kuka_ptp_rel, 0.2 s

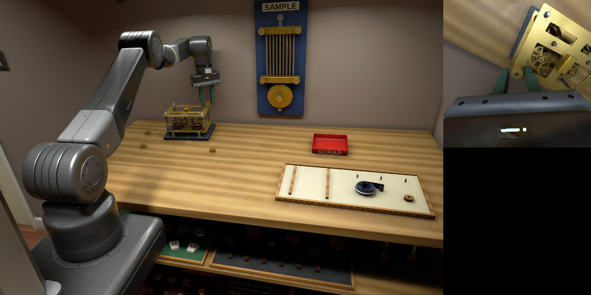R joints -2 76 17 0 87 -32, 828 -33 123, 0 0 -100, -57 82 0, 30. Torso joints 533. Base. Camera -379 -474 592, 84 28 -47, 27 -96 -8

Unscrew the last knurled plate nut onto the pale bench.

PTP_REL {A1 -0.04, A2 0.15, A3 -0.28, A4 -0.05, A5 0.20, A6 23.62}
